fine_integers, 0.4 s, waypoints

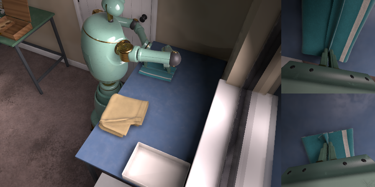R 443 -259 36, 11 -14 -98, -76 -64 0, 5. L 311 -103 36, -1 0 -100, -77 -64 1, 5. Base. Camera -404 -1280 1338, 31 55 -77, 87 -49 0
44276,-25949,3563,27703,-12885,2431,504,31051,-10285,3645,28395,-13275,-145,543,0,0,0

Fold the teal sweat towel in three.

43374,-26687,3750,27692,-12885,2439,643,29974,-11069,3677,28385,-13278,-12,647,24,8,1
